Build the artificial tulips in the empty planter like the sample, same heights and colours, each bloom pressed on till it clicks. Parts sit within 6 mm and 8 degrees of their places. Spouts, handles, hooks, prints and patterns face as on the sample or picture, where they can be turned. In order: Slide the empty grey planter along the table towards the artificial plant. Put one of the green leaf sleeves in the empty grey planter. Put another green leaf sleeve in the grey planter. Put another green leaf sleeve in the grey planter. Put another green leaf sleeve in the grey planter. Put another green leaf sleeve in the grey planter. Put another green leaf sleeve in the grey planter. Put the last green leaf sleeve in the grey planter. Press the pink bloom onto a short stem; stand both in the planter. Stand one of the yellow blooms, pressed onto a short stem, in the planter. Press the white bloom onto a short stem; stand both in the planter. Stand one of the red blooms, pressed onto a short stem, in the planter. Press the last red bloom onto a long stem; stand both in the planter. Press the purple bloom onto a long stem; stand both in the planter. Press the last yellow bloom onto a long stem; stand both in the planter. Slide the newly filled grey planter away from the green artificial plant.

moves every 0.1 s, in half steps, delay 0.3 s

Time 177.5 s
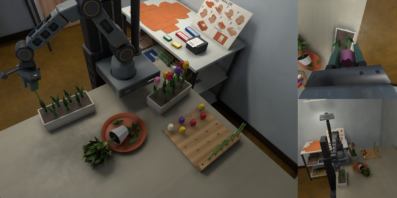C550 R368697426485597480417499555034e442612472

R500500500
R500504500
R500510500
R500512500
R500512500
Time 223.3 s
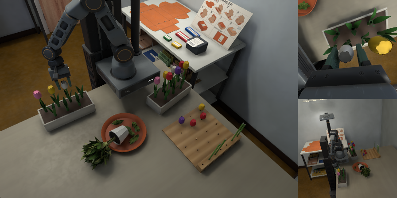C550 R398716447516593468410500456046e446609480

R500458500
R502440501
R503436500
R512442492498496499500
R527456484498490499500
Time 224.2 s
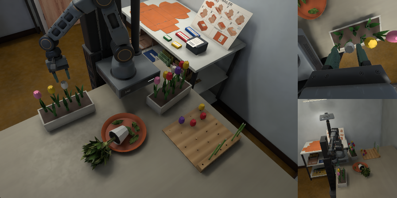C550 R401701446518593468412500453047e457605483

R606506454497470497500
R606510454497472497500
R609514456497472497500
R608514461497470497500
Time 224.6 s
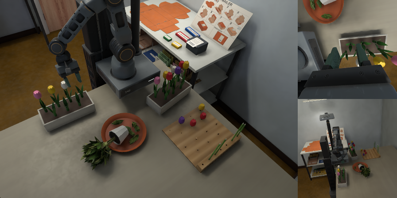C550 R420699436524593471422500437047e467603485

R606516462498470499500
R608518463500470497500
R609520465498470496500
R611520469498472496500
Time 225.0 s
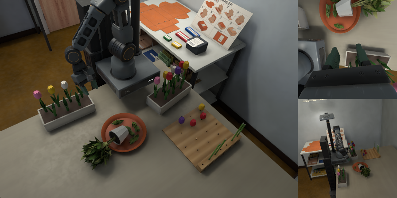C550 R442701427531592475437500422047e472603487

R611522472497472497500
R611522472497470497500
R610524476498470496500
R610524479498472496500
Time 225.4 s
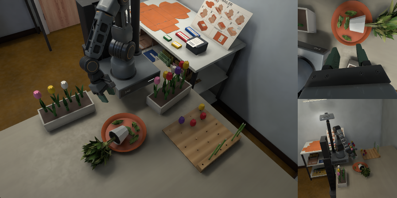C550 R462705420536591481453501412047e472603486

R612526480500472497500
R611526485500470497500
R612528486498470496500
R611528490498472496500
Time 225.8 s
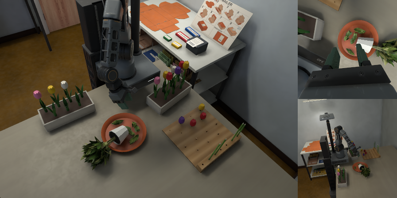C550 R485709415541591489473500404047e473604478

R612528493500472497500
R612528496500470497500
R612530499500470497500
R611532503501472496500
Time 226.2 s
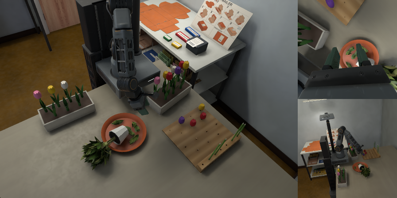C550 R508715412544590497494500400047e479606466

R610532507501472496500
R609532512500470497500
R610532516500470497500
R609534520501472496500
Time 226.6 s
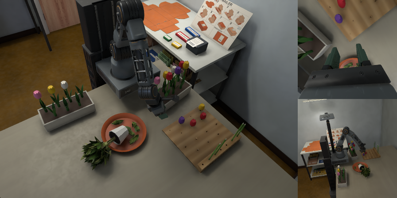C550 R534722411545589508517501401047e489612456

R608534524501472496500
R607534529500470497500
R605536535500470497500
R600536541501472496500
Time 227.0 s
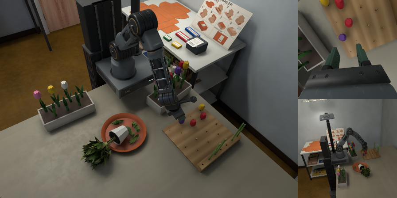C550 R557728415543588518538501407047e503620450

R597534547501472496500
R587532549500474497500
R568526543501478498500
R548520533501484498500
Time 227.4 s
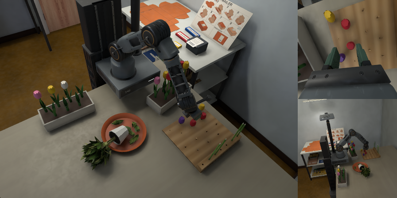C550 R579735422540587528556500417047e517630448

R524510518
hold
R500500500
hold
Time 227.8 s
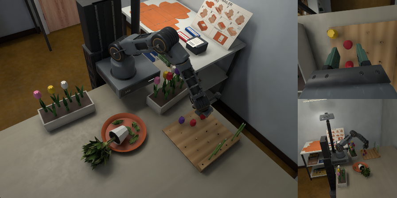C550 R594740431536587534569500428047e527638450

hold
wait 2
R500520500
R500540503
R500558503
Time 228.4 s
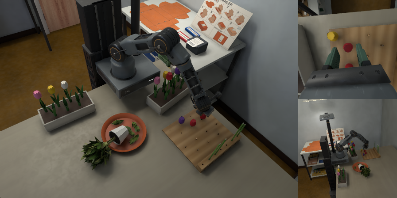C550 R594741432536587535569500428047e527639450

R502562501
R500556500
R500544500
R500524500
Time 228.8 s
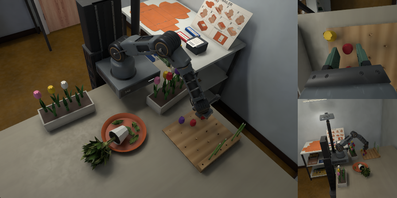C550 R595748432536587535569500428047e530643449

hold
hold
R499498502500500500474
hold
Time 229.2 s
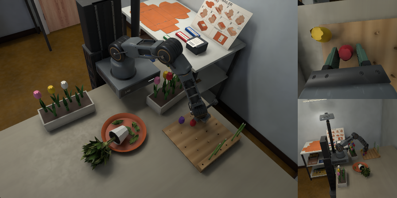C550 R595758432536587535569500428047e532650447

R500500500
hold
hold
hold
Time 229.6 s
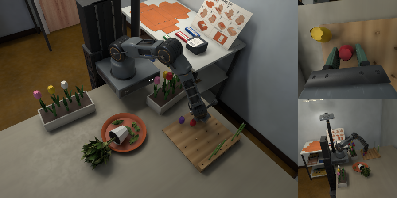C550 R595758432536587535569500428039e532650447

hold
hold
R500484500500500500494
R501470498
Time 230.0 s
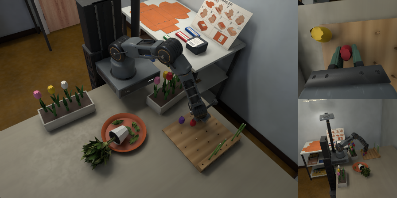C550 R595758432536587535569500428026e532650447

R504464495500506500500
R508470494500516500500
R519466487500526500500
R527460481500532500500
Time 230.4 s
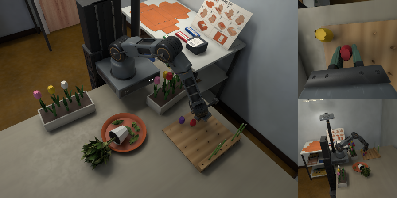C550 R595754432536587534569500428026e532648448

R532456475500534500500
R533456473500536500500
R536458473500538500500
R538460472500538500500
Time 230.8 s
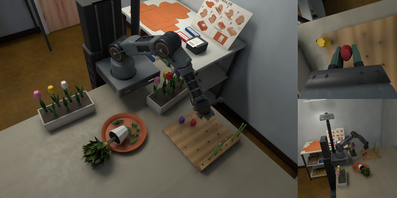C550 R598747429541587528556500417026e530643449

R538460472500538500500
R536460470500536500500
R536460470500536500500
R537462469500538500500
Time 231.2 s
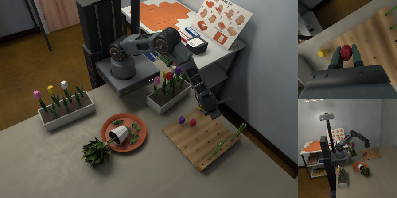C550 R606738424547587516532500405026e529640452

R539462470498538499500
R538464472498538499500
R536464470500538500500
R536464470502538501500
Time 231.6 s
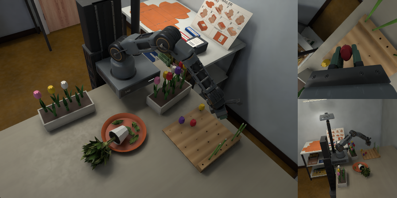C550 R614729416550587502503500400026e530639454

R537464469500538500500
R539464470500538500500
R539468470500538500500
R539468467500538500500
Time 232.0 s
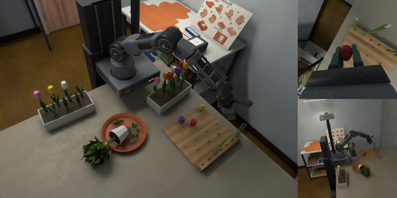C550 R621722411549587490479500402026e532641455

R537472469500536500500
R536476470500534500500
R528490477500526500500
R519500484498518499500
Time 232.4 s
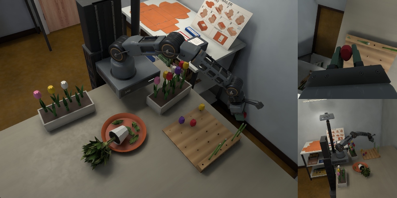C550 R629715404544587477454500411026e536648455

R509504492500510497500
hold
hold
hold
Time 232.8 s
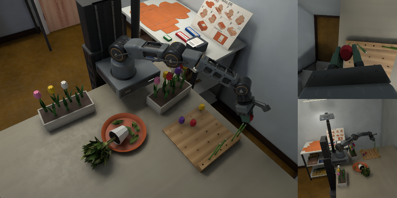C550 R635713399539587468436500423027e541660454

hold
hold
hold
hold
R500504500
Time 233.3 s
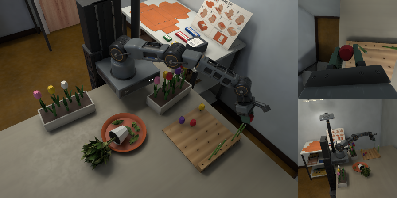C550 R636713399539586468436501423031e541661454

R502508501
R502512501
R503512500
R503512500
R502512501
R502508501
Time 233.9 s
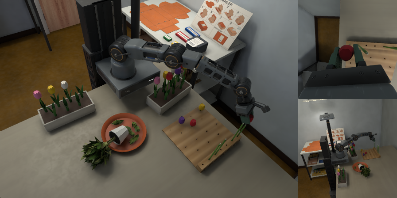C550 R636714399539586468436501423033e542662454

R500506500
R500506500
R500508500
R500508500
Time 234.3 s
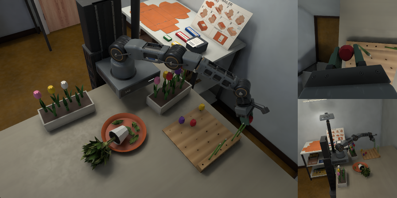C550 R636716400539586468436501423033e542664454

R500508500
R500510497
R501512496
R500518497
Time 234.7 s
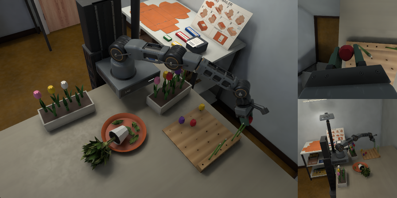C550 R636718400539586468436501423033e542664454

R500500500500500500500
R499500502500500503500
hold
hold
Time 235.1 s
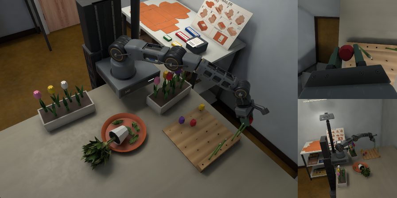C550 R637718399540586468436501423033e542665454

hold
hold
R498492499502500501500
R497484500
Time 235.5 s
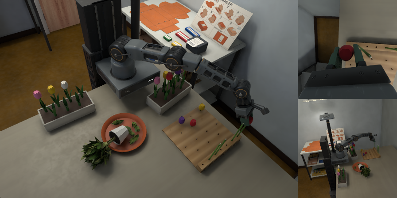C550 R637718399539586468436500423033e542665454

R499478502
R499480504
R500488503
hold
hold
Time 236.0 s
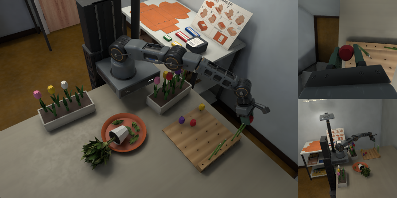C550 R636715399538587468436500423033e542664454

hold
hold
hold
hold
